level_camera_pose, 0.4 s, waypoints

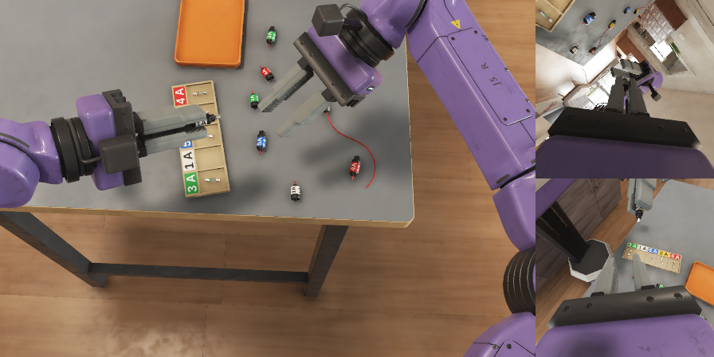R 14 639 331, -70 58 -41, -57 -11 81, 28. L -87 607 305, 89 27 36, 0 -79 61, 11. Camera 769, 0 93 36, 100 0 0
R503660333430558459443489581028 L478652326589527536500421561011

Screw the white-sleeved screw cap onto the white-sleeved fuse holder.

R509669326473593474407482532028 L478652326589528536463499593000
